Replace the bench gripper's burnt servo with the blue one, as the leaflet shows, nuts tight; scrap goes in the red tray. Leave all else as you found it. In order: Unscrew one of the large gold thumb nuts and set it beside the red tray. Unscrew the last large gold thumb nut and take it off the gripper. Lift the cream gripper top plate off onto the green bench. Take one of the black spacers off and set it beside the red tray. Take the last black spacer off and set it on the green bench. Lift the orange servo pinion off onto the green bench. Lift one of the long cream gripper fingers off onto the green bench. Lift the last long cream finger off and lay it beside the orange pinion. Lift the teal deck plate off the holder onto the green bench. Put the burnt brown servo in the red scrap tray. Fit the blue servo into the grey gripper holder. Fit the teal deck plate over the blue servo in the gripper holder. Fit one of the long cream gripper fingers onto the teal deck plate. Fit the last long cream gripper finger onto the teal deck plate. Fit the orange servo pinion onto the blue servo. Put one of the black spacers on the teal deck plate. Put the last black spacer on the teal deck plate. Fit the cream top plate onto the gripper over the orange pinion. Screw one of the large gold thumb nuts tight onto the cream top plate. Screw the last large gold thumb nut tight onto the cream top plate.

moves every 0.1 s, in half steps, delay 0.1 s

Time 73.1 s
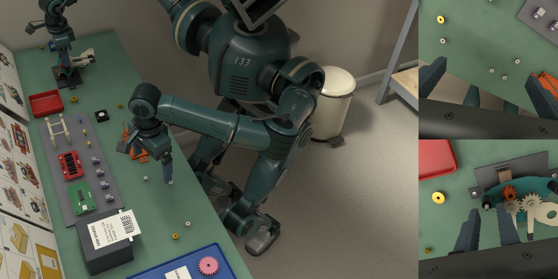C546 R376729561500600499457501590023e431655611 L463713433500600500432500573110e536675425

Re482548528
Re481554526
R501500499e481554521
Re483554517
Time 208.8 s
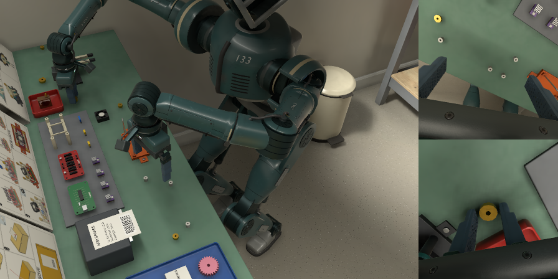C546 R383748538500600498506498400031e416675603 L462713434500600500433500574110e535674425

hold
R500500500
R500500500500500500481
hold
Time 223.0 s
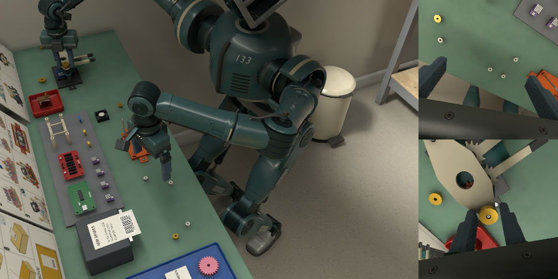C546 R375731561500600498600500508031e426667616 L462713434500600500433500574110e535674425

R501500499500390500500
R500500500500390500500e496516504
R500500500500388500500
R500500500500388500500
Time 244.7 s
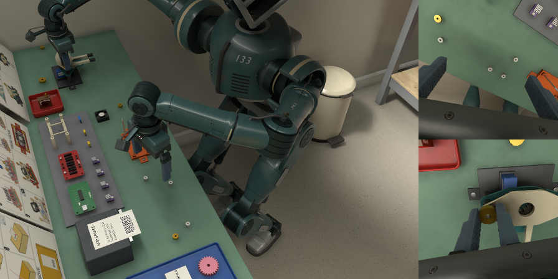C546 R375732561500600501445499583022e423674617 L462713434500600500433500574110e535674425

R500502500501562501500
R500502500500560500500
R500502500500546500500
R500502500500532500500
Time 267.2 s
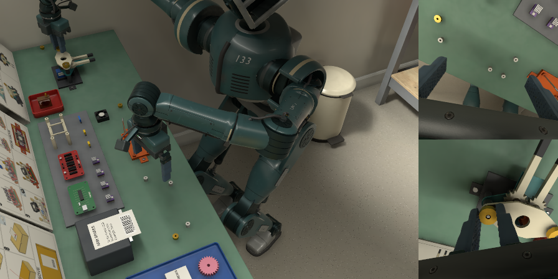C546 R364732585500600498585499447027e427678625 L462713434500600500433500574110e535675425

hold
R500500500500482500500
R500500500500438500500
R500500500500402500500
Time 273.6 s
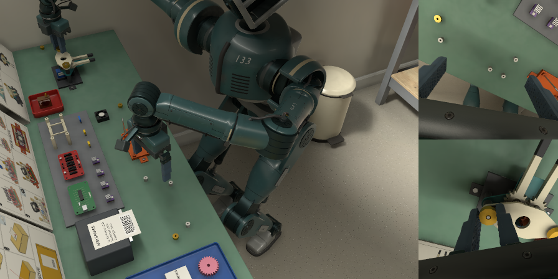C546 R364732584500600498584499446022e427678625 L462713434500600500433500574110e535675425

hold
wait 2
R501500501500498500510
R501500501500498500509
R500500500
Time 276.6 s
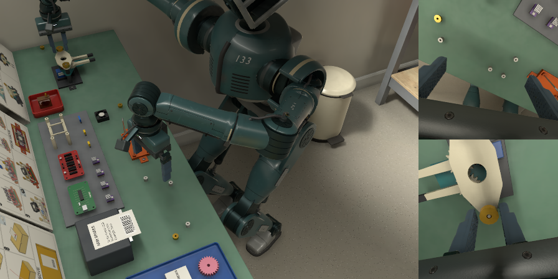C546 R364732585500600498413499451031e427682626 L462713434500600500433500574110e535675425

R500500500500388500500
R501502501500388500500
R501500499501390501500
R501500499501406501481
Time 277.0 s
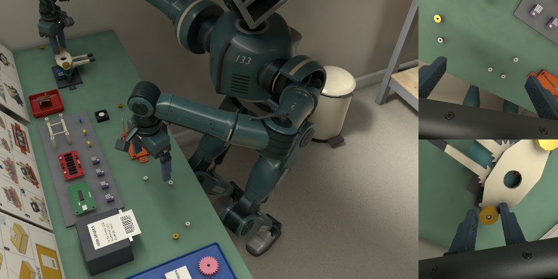C546 R364732585500600497479497402031e427684626 L462713434500600500433500574110e535675425

R500500500500448500500
hold
hold
hold
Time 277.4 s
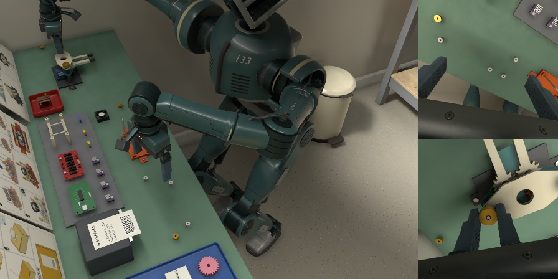C546 R364732585500600497523498403023e427684626 L462713434500600500433500574110e535675425

hold
R500500500501518499500
R500500500501558499500
R500500500500592500500
R500500500500604500500
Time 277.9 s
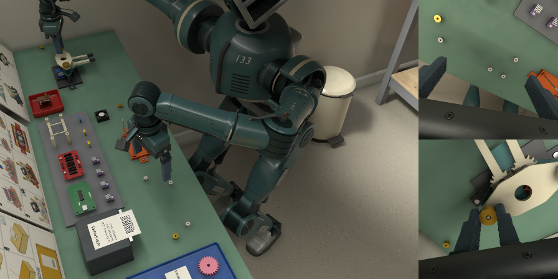C546 R364732585500600498503498400022e427683626 L462713434500600500433500574110e535675425

R500500500500604500500
R499500501500604500500e500502500
R499500501500606500500
R500500503500608500500
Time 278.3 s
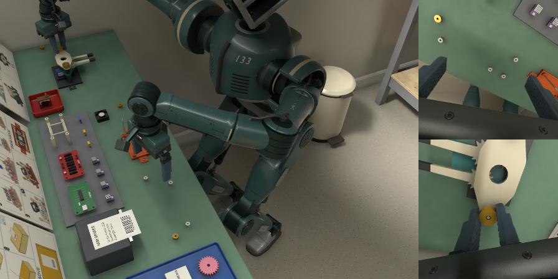C546 R364732584500600498431498427022e427683626 L462713434500600500433500574110e535675425

R500500500500480500500
hold
hold
hold
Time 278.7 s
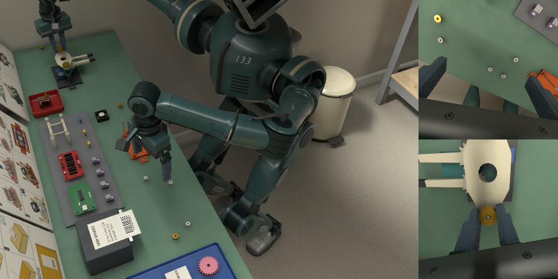C546 R364732584500600498423499436022e427682625 L462713434500600500433500574110e535675425

hold
R500500500500514500500
R500500500500526500500
R500500500500520500500
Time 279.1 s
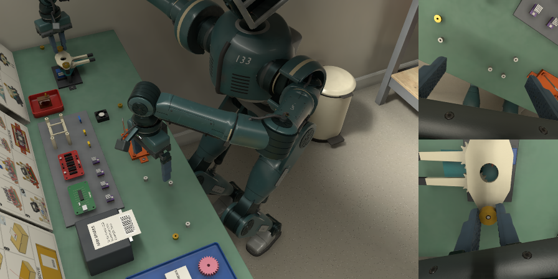C546 R364732584500600498421499439022e427682625 L462713434500600500433500574110e535675425

hold
hold
R500500500500522500500
R500500500500546500500
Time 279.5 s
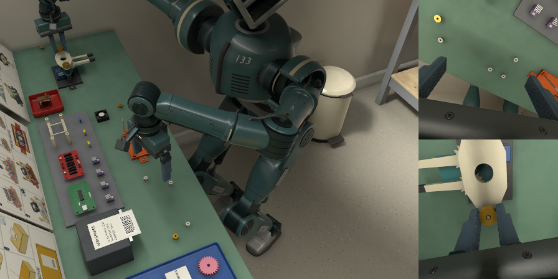C546 R364732584500600498416499446022e427682625 L462713434500600500433500574110e535675425

R500500500500556500500
R501500501500558500500e500506503
R501500501500558500500
R501500501500560500500
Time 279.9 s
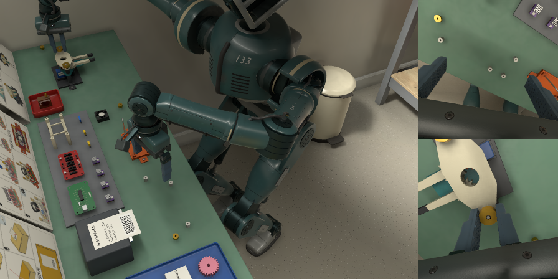C546 R364732584500600498402500482022e427682625 L462713434500600500433500574110e535675425

R501500501500560500500
R501500501500558500500
R501500501500558500500
R501500501500560500500
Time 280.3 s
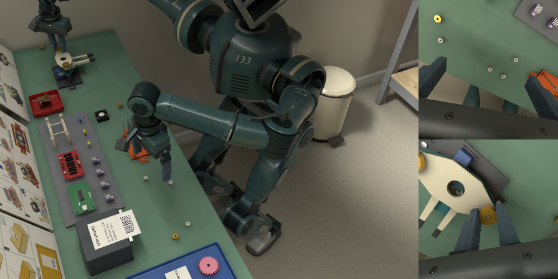C546 R363732584500600498403501526022e427681625 L462713434500600500433500574110e535675425

R501500501500560500500
R501500501500560500500e499508501
R501500501499560501500
R501500501499558501500
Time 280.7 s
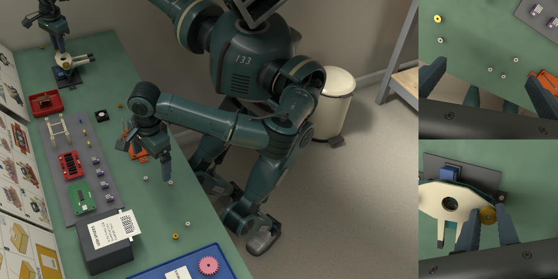C546 R363732584500600498425501566022e427681625 L462713434500600500433500574110e535675425

R501500501500558500500
R501500501500560500500
R501500501500560500500
R503500500500560500500
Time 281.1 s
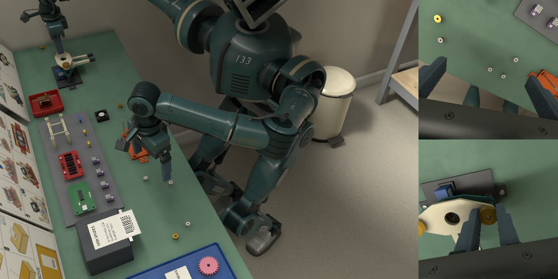C546 R363732584500600498460502592022e427681625 L462713434500600500433500574110e535675425

R503500500500558500500
R503500500500556500500
R503500500500544500500
R503500500500528500500
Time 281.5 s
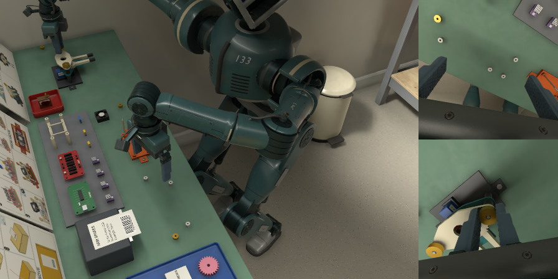C546 R363732584500600498503502600022e427680625 L462713434500600500433500574110e535675425

R503500500500520500500
R503500500500518500500
R503500500500520500500
R503500500500522500500
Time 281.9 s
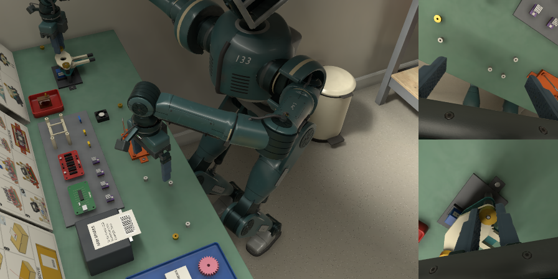C546 R363732584500600498522502598022e427680625 L462713434500600500433500574110e535675425

R503500500500536500500
R503500500500550500500
R503500500500558500500e500502500
R503500500500556500500
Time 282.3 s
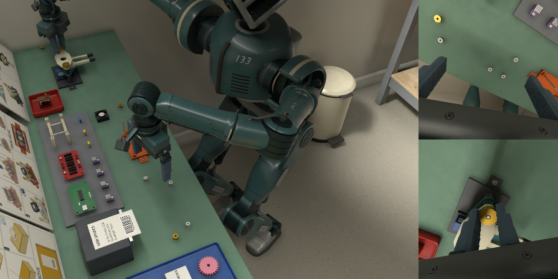C546 R363732584500600498547502588022e427679625 L462713434500600500433500574110e535675425

R503500500500542500500
R503500500500528500500
R503498500500520500500
R503498500500520500500
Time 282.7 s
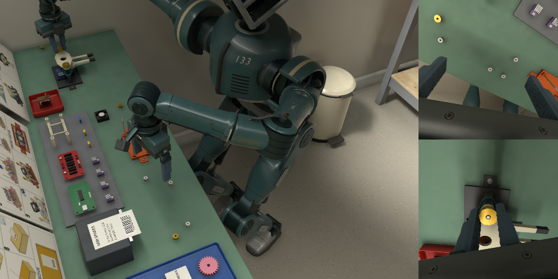C546 R363732584499600498573502568022e427679625 L462713434500600500433500574110e535675425

R503498500500520500500
R501498499500520500500
R501498499500520500500
R503498500500520500500
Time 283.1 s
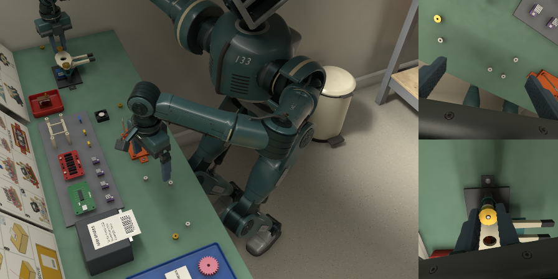C546 R363732584500600498582501557022e427679625 L462713434500600500433500574110e535675425

R501498501500520500500
R501498501500520500500
R501498499500520500500
R501498499500520500500
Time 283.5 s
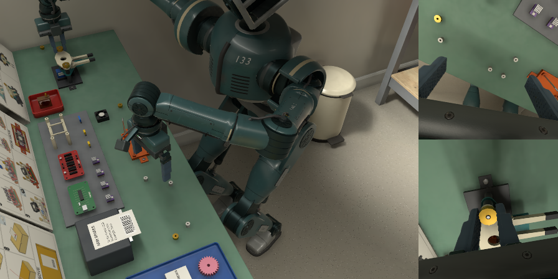C546 R364732584500600498590501544022e427678625 L462713434500600500433500574110e535675425

hold
hold
hold
R500498500500500500500
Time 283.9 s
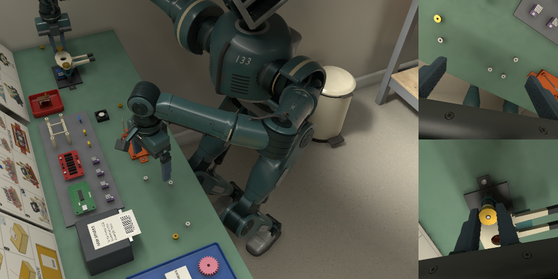C546 R364732584500600499593501536022e427678624 L462713434500600500433500574110e535675425

hold
hold
hold
hold
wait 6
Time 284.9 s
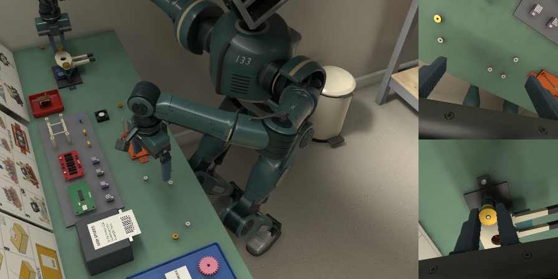C546 R364732584500600498593500536022e427678624 L462713434500600500433500574110e535675425

hold
hold
hold
hold
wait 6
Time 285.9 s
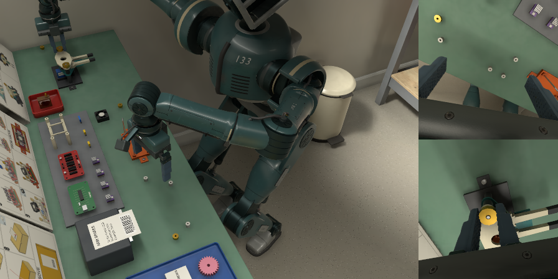C546 R364732584500600498593500536022e427678624 L462713434500600500433500574110e535675425

hold
hold
R500498500500500500510
R500498500500500500509
hold
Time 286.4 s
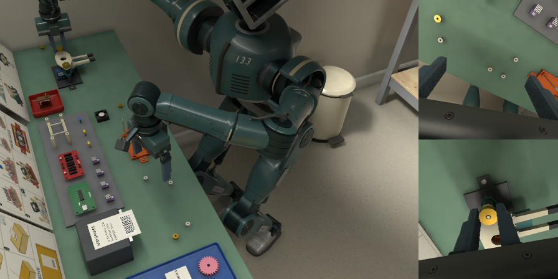C546 R363732584500600498593500536028e427678624 L462713434500600500433500574110e535675425

hold
hold
R503502500500482500500e500512506
R501502499500456500500
R500502500501430499500
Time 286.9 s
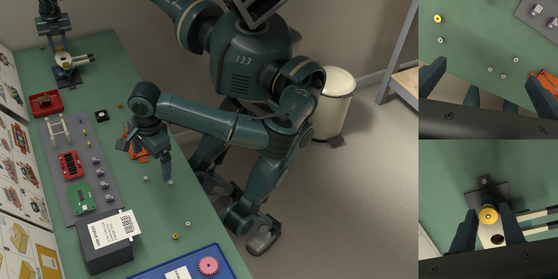C546 R364732584500600498591501541031e427679625 L462713434500600500433500574110e535675425

R500500500500410497500
R501500501500402497500
R500500500500398500500
R500500500500398500500
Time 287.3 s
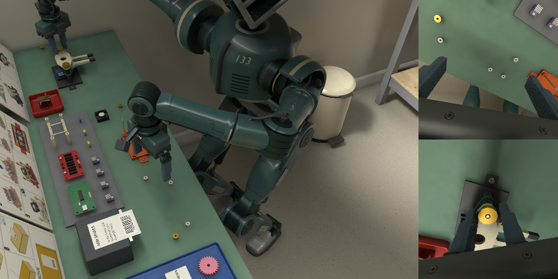C546 R364732584501600499549500587031e427679624 L462713434500600500433500574110e535675425

R500500500500396497500e494508497
R500500500500396497500
R500502500501396499500
R500500500501398499500
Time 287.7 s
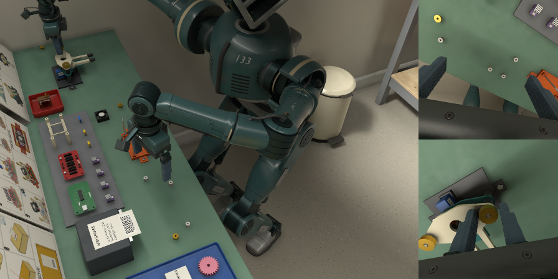C546 R364732584502600500473501596031e426680624 L462713434500600500433500574110e535675425

R501502501501398499500
R499502501500396497500
R500502500500396497500
R500502500501398499500
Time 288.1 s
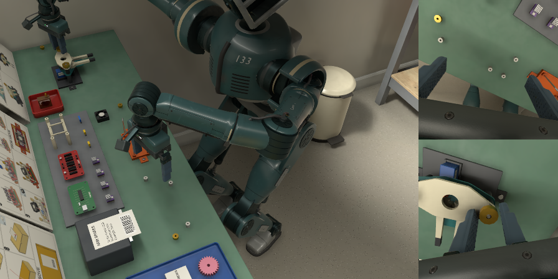C546 R364732584501600501413500549031e426680624 L462713434500600500433500574110e535675425

R501502501501400499500e503510506
R500502503500416497500
R499502501500438497481
R499502501500464500500
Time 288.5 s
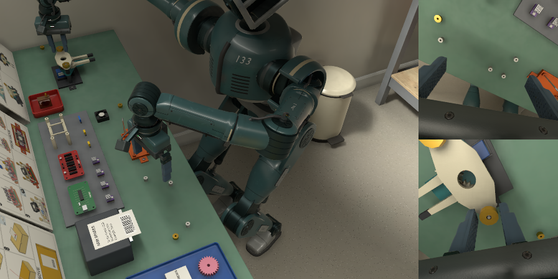C546 R364732584500600501402500479031e426681624 L462713434500600500433500574110e535675425

hold
R500502500
hold
hold
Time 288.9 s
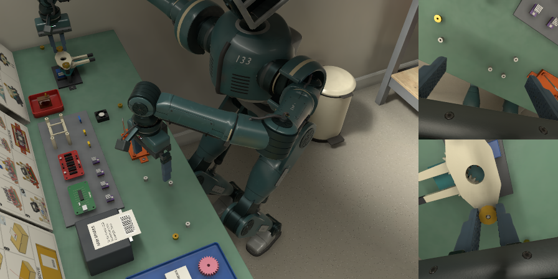C546 R364732585499600501407500464022e426681625 L462713434500600500433500574110e535675425

R500502500500524500500
R500502500501548501500
R500502500501558501500
R500502500500560503500e499506501
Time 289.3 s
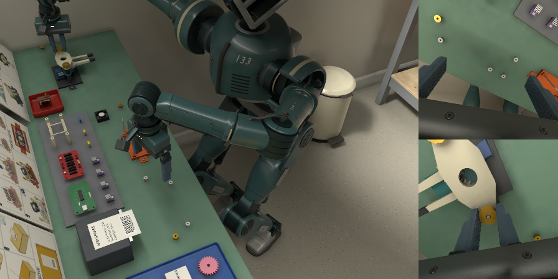C546 R364732585500600501401500486022e426681624 L462713434500600500433500574110e535675425

R500502500500560503500
R500502500500560503500
R500502500501562504500
R500500500500482500500
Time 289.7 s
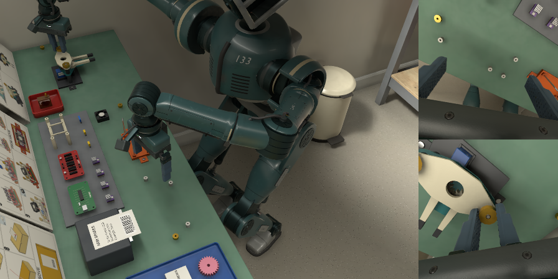C546 R364732585500600501404500529023e426681624 L462713434500600500433500574110e535675425

hold
hold
hold
hold
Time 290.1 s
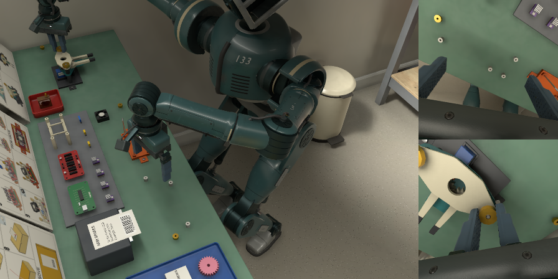C546 R364732585501600501401501516022e426681624 L462713434500600500433500574110e535675425

R500500500501512501500
R500500500501524501500
R500500500501520501500
hold
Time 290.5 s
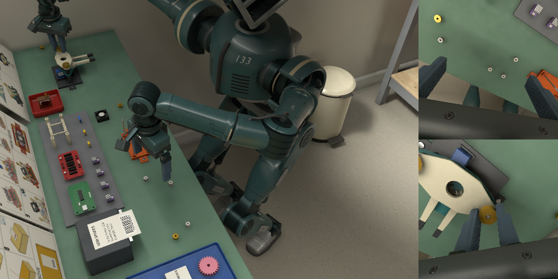C546 R364732585501600501403500526022e426680624 L462713434500600500433500574110e535675425

hold
R500500500500518500500
R500500500501530501500
R500500500501522501500
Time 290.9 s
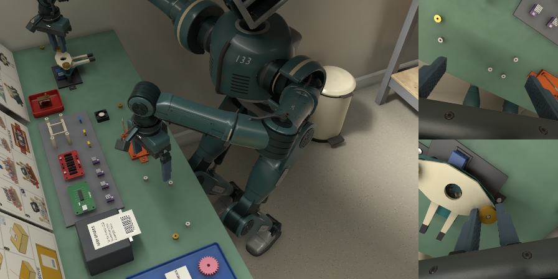C546 R364732585501600501406501534022e426680624 L462713434500600500433500574110e535675425

hold
hold
R500500500501516501500
R500500500501532501500
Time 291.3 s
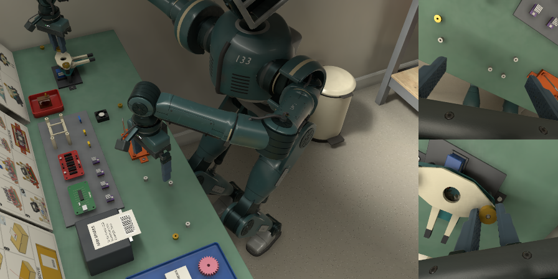C546 R364732585501600501409501541022e426680624 L462713434500600500433500574110e535675425

R500500500501538501500
R500500500500538503500e500506503
R500500500500496500500
hold
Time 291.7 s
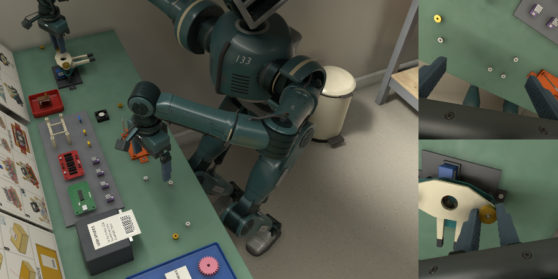C546 R364732585501600500421501561023e426680624 L462713434500600500433500574110e535675425

hold
hold
hold
R500500500501514501500
R500500500501528501500
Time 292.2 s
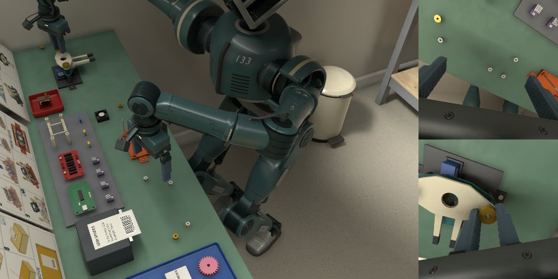C546 R364732585502600500416501554022e426680624 L462713434500600500433500574110e535675425

R500500500501532501500
R500500500501530501500
R500500500501520501500
hold
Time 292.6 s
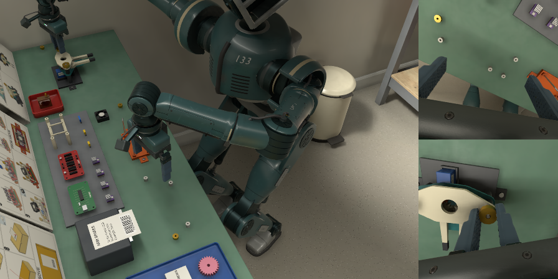C546 R364732585502600500429501571022e426680624 L462713434500600500433500574110e535675425

hold
R500500500501512501500
R500500500501522501500
R500500500501526501500
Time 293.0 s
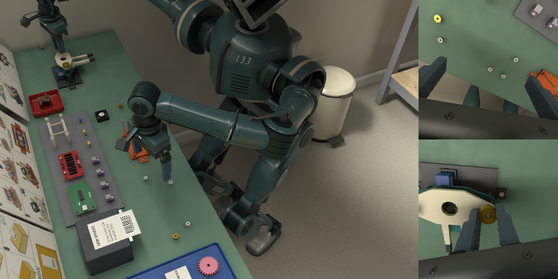C546 R364732585502600500433501574022e426679624 L462713434500600500433500574110e535675425

R500500500501524501500
R500500500501518501500
R500500500501514501500
R500500500503510500500
